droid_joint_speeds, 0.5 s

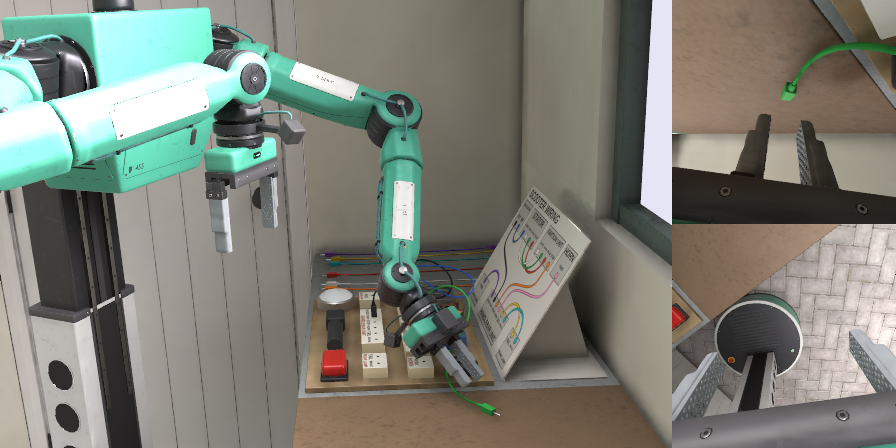R joints 77 57 -73 127 -92 99 -112, 456 -245 376, 0 0 -100, 1 -100 0, 110. L joints 70 21 -124 80 -3 -38 -70, 677 65 45, 72 -28 -64, 37 93 1, 24. Torso joints 877. Base. Camera 1026 -1109 671, -43 86 -27, 90 43 -5

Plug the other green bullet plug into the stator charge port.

[0.00, 0.00, 0.00, 0.00, 0.00, 0.00, 0.00, 0.00, -0.08, -0.07, 0.02, -0.27, -0.13, 0.28, 0.01, 0.78, 0.000, 0.000, 0.000, 0.000]
